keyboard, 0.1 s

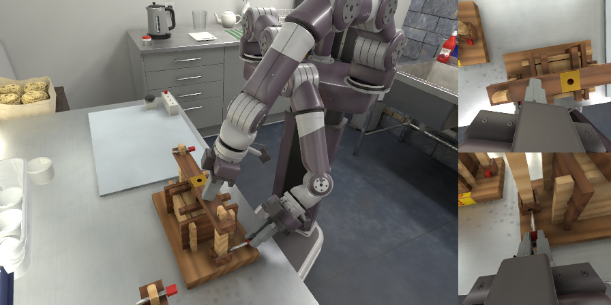R 86 623 483, -72 61 -34, -44 -1 90, 13. L -30 473 492, -33 94 -3, -11 0 99, 0. Base. Camera 673, 2 58 81, 100 -4 0

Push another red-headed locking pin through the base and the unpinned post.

R> a5 s2 x13 L> f4
